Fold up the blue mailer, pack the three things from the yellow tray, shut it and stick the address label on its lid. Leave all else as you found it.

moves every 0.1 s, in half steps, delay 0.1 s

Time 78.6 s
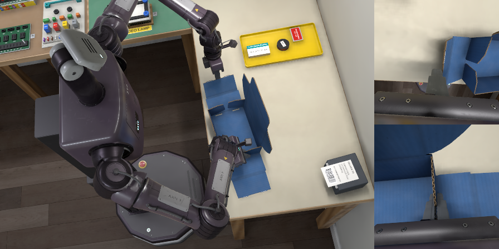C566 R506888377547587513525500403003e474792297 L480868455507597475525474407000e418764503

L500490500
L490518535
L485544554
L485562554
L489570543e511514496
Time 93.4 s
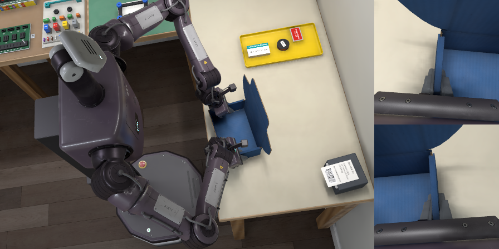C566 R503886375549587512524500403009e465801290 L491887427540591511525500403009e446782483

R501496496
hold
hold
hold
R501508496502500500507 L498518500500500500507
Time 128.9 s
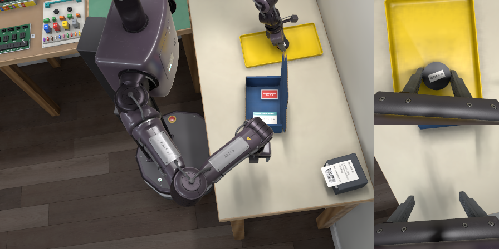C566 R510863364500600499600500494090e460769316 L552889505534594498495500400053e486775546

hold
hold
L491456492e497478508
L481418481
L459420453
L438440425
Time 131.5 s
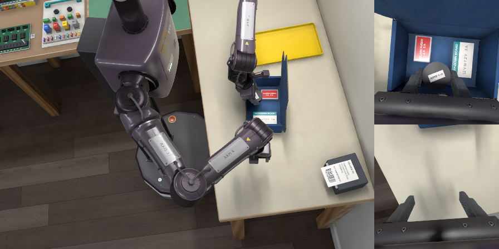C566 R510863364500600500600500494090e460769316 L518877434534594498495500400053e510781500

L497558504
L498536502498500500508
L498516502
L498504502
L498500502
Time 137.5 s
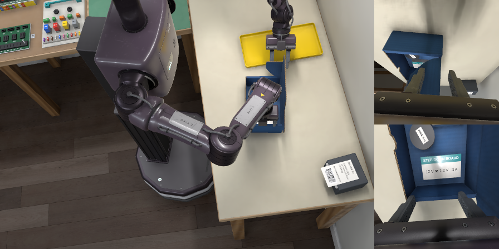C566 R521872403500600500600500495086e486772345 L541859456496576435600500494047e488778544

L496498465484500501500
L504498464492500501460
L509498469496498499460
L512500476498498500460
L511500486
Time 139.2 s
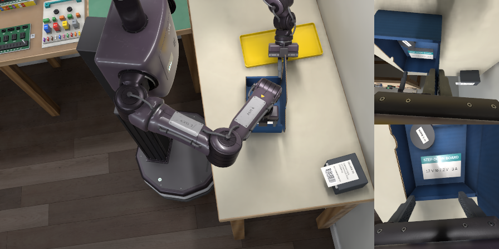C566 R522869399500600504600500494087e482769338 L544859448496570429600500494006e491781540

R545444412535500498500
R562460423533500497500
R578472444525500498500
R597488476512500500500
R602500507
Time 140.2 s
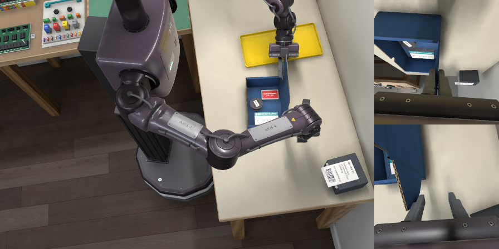C566 R551858389501595531600501495047e483767339 L544859448496570429600500494006e490780541

R459500505518500499500e472508461
R461500514524500500500
R464500522525500498500
R471500530525500498500
R478498537524500500500
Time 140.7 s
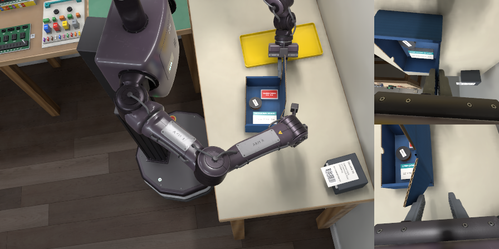C566 R542858392503588547600500495047e474772328 L543859447495570429600500493006e491780540

R485498540524500500500
R489498541525500498500
R489498539525500498500
R488498536523500498500
R494498534516500499500
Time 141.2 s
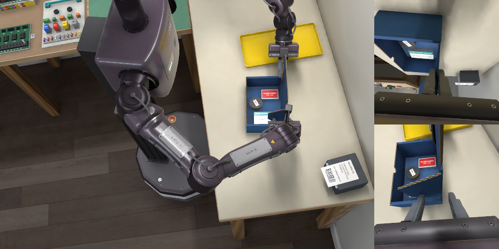C566 R538858402503575566600500495047e470778326 L544859448496570429600500494006e490780541

R507500530508500499460
R514500525504502501460
R515498521502502500460
R510498512500500500460
R505498505500500500469
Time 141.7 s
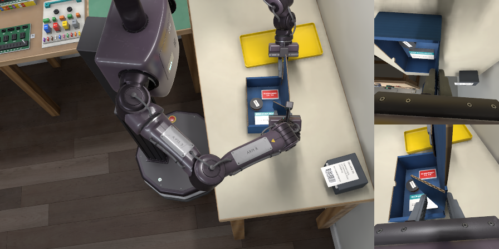C566 R541858409504571571600500495024e473780330 L544859448496570429600500495006e490780541

hold
hold
hold
R500500500
hold
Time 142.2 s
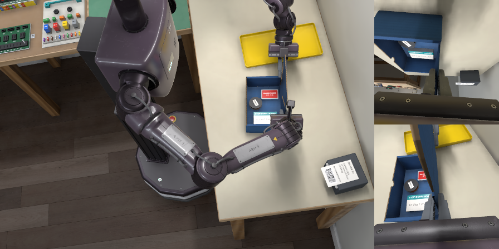C566 R541858409502571571600501496006e474780331 L543859448495570429600500493006e490780540

hold
R500500500498502498512
hold
hold
hold
hold
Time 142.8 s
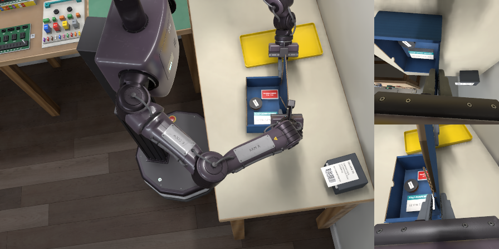C566 R542858409503571570600500496018e474780331 L544859448496570429600500494006e490780540

R498498498500502500500
R497482483
R495452455
R508428439492500499534
R531422448478500500500e525430508
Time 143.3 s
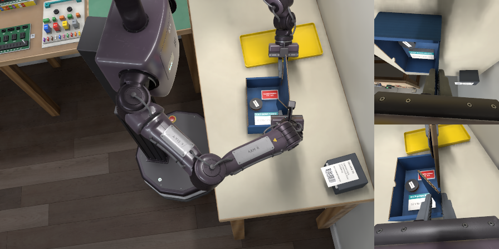C566 R542852403504572570600500495018e472775326 L544859447496570429600500495006e490780541

R553420464467500503500
R565418476459500503500
R556426503461500504500
R535440544473500502500
R513456577488500500500
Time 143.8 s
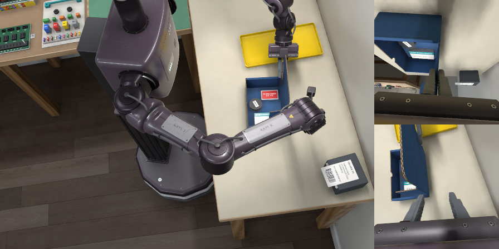C566 R556831398502589545600500495052e485755342 L543859447496570429600500494005e490781541

R499468599496500499500
R481478586
R460486544 L498500500502500502500
R448494509 L498498498501500506500
R450502496 L501498496501500508500
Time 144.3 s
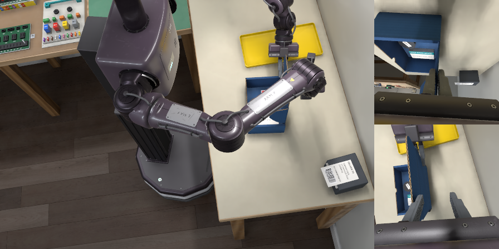C566 R552825417502591542600500495052e487754346 L544859448495570429600501494006e491781540

R456512499 L505498497501498508500
R459520501 L506498499501496508500
R463530502
R469538501e496514489
R478544500
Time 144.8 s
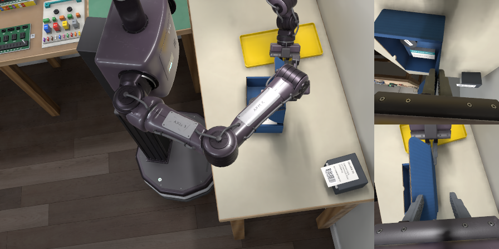C566 R542828417503591542600500494052e483758339 L544859447491570429600506493006e493781538

R482544501 L502498500500496500500
R484544499 L498498500501496496500
R490542498 L496498499501496492500
R484534499 L492500501501498484500
R465520500 L484502501499498469500
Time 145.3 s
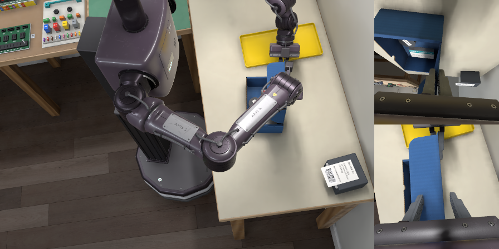C566 R539839417502591542600500495052e483763338 L543859447495570429600501494006e490781541

R451514502 L478502500499498459500
R449514502 L477504502499498459500
R449518502 L480504501497498459500
R451524500 L480506499497498459500e467498525
R453528500 L480508499496500461500
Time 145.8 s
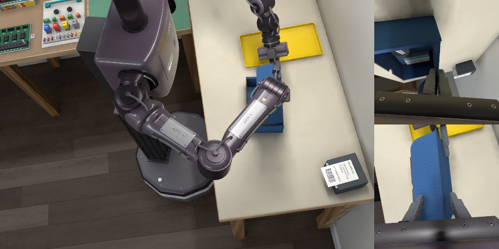C566 R527842418502591542600500495052e478766332 L538860448522566428593464495006e478780551

R455528501e491510490 L480508499496500461500
R458528499499500494500 L480510497496500461500
R462528500499500482500 L482510497496500463500
R470522499499500482500 L486508498496500473500
R484508499 L492504497498500489500
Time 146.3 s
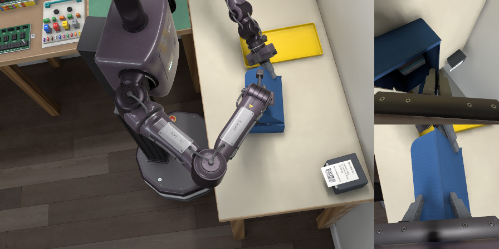C566 R516850419510590542599492494053e473770327 L534863448544552427573432496006e473783553

L496500497
hold
hold
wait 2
L500498500
hold
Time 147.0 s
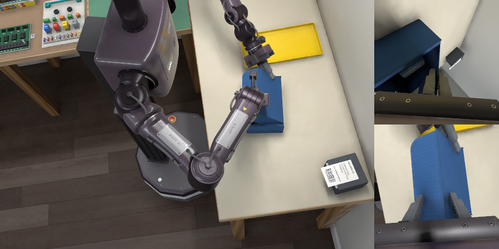C566 R515850419511590541599490495052e473770326 L534863448545551427572431496006e473783553

hold
L500498500500500500513
hold
hold
hold
hold
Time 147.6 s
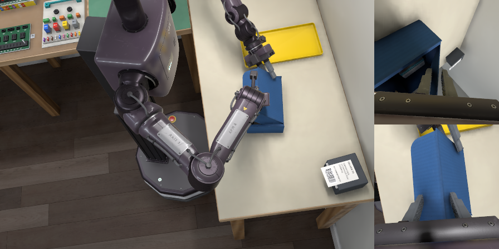C566 R515850419511590541599490494053e473770326 L534863448545551427572431496019e473783553

hold
L485486516
L468466545
L478462557503498507540
L509480542510496522540
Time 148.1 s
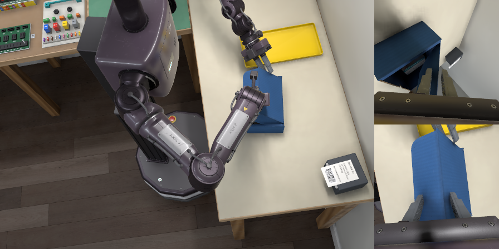C566 R515850419511590541599490495053e473770326 L530858456544553428574432496019e466776558

L549502522520494538540
L582518510526492551540
L595522504529490556540
L593520503529490556540
L580520497528490553540e622502391
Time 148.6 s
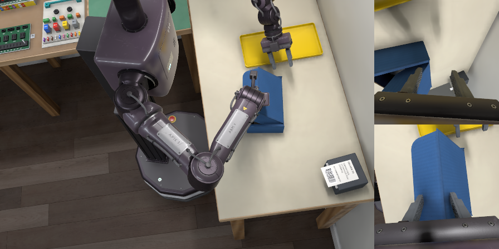C566 R516850419511590541599490495053e473770326 L551862460518582445596473492062e486779545

L564522480527492547540
L548526457521494534533
L523536427511498518500
L505544408
L499548400
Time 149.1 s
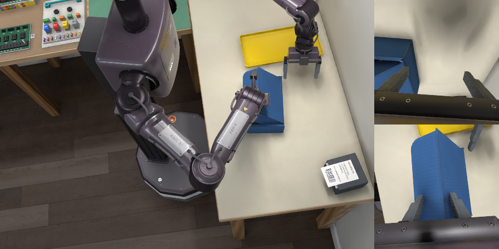C566 R516850419511590542599490494052e473770326 L563871445496590457600501494110e507781514

R496500499 L499548400
L496546402
R498506500501500496500 L493540412
R500518498499500492500 L482530436e499514435
R504530499498500488500 L480518462
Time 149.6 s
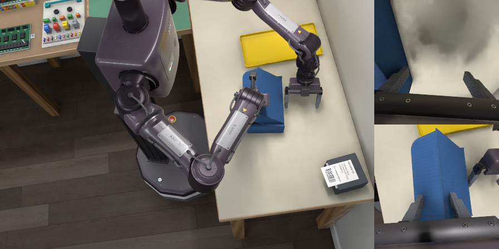C566 R516852418514590542599487495053e472771326 L562883421497591458600501494109e509788492

R510534502499500484500 L486506486
R511530504499500482500
R506524503499500480500
R498520502499500480500
R496520501500500478500 L494500501
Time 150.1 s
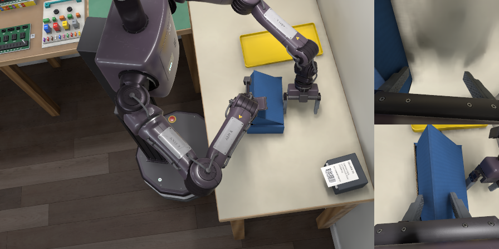C566 R517859418528587541596472495053e469776324 L561883419497591458600500494109e509788490

R493520503498500473500
R493522503498502473500e485516491
R493522503498502473500e483520491
R493522503498500473500e481524493
R496518501500500478500
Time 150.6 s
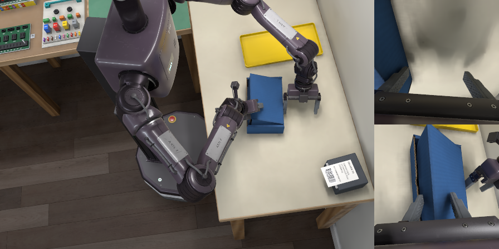C566 R515866419547579539587450496053e464781321 L561883418497591458600500494109e509788490

R498508500
R500502500
hold
hold
R489502502500500514514
R477504502501500531500
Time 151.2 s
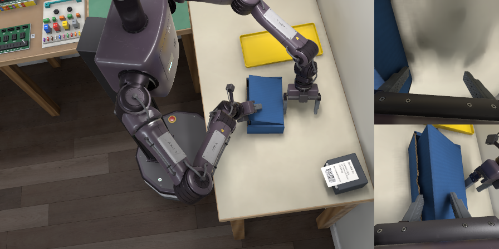C566 R514867418550577540585447495052e463782321 L561883418497591458600500494109e508788490

R479506503502500539500
R484508501502500539500
R488514502500500535500
R492520501502500527500
R494522501501500516500
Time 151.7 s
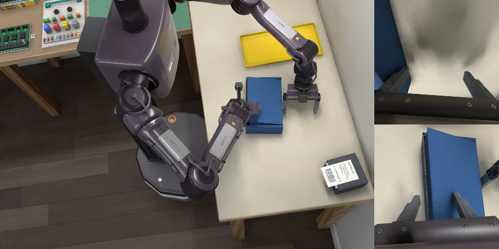C566 R510870419523588541597477495066e468781325 L560884418497591458600500494110e508788490

R496520501501500508500
R498516502 L496498501
R498512500
hold
hold
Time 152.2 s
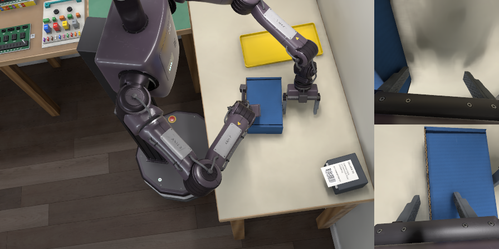C566 R510873419518589542598482495067e469783326 L560884418497591458600500494110e508788490

hold
hold
R504470489498500502464e505476495 L512466512500500500460
R515438470e497458481 L524432528500500500460
R538438446497500493500e481458470 L512418549500500498460
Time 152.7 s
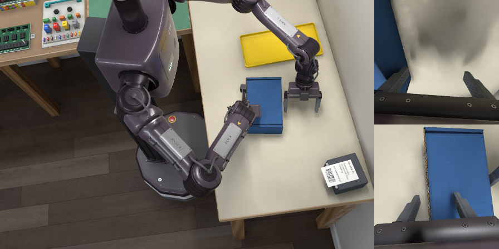C566 R512867415518589541598482495066e468778324 L564877421497591458600500494110e510785493

R550464421494500487500e469468466 L483424566500500500500
R560480411492498474500e461480467 L457438576500500500460
R566492408488498465500e459488469 L438456577500500500460
R570502408486500461500e460496473 L427470573500500502460
R572508409487500459500e461502477 L421478570500500502460
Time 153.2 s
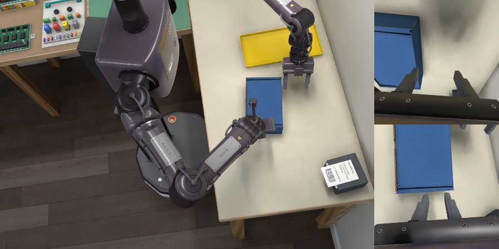C566 R529862392540585533591458498031e457772315 L552862441498591458600500495066e504779522

R570512408489500460500 L421480570
R570514408489498460500 L421480570
R570514410489498460500 L421482572
R568512412491500460500 L426478569
R568510412493500458500 L444482553
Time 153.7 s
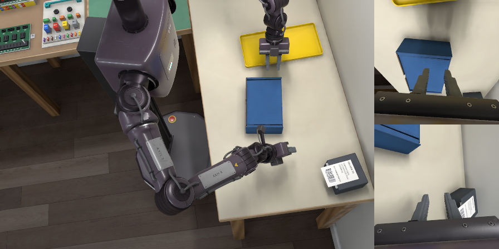C566 R549866367568568526569428506031e449776311 L531856460498591458600500495030e487774545

R568508408493498458500e507526509 L466490535
R566508410493498458500e519534517 L485496516
R563508417494500461500
R535504449496500475500
R509498485
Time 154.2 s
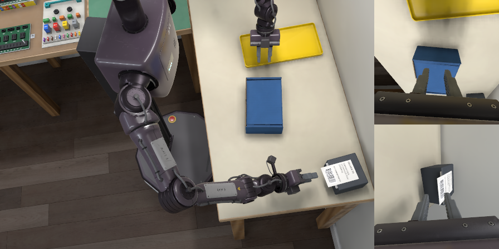C566 R565868344587543523542410512031e451784315 L527855465498591458600500495030e482773550

hold
hold
hold
R500500502
R499500504 L500500500
